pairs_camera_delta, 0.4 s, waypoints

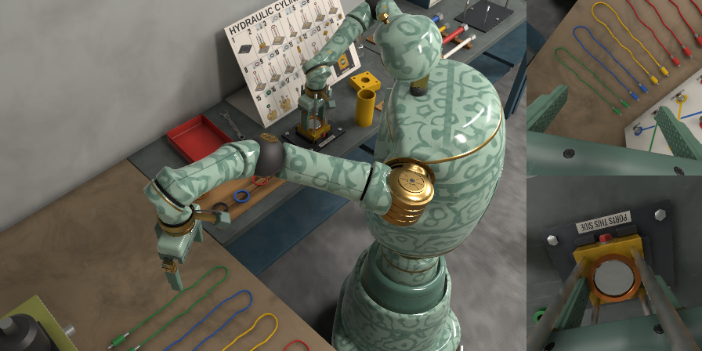R 168 -179 1817, 2 67 74, -73 52 -45, 63. L -153 172 1109, 4 68 73, -26 71 -65, 110. Base. Camera 1271, -4 -68 -73

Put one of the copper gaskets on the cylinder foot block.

R: position x=+0 y=+2 z=+2 grip=-6 | L: position x=+0 y=+0 z=+0 | base forward=+0 left=+0 turn_left=+0.0
